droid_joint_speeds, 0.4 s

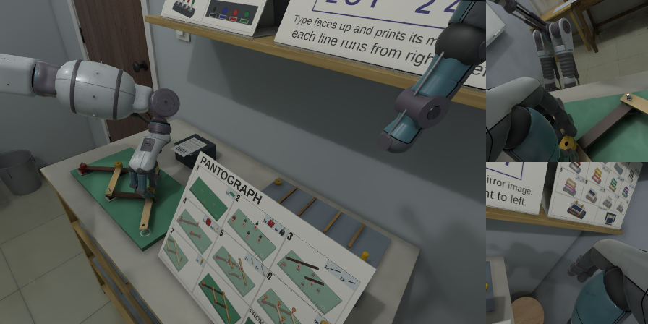R joints 149 38 -81 117 -92 115 -78, 590 -99 523, 0 -1 -100, 87 -50 0, 119, tips 21 -14 152, 30 130 154, 6 130 155. L joints 128 85 -117 105 120 -92 -120, 461 508 69, 0 -1 -100, 71 70 -1, 16, tips 21 -40 153, 34 -76 154, 9 -78 154. Torso joints 436. Base. Camera 334 -136 609, 48 66 -58, 83 -56 6

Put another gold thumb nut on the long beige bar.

[0.01, -0.01, 0.00, 0.00, 0.00, 0.01, 0.00, 0.00, 0.000, 0.000, 0.000, 0.000, 0.000, 0.000, 0.000, 0.000, 0.000, 0.06, -0.23, -0.09, 0.23, -0.58, -0.46, -1.09, 0.99, 0.000, 0.000, 0.000, 0.000, 0.000, 0.000, 0.000, 0.000, 0.000, -0.003, 0.000, 0.000, 0.000]
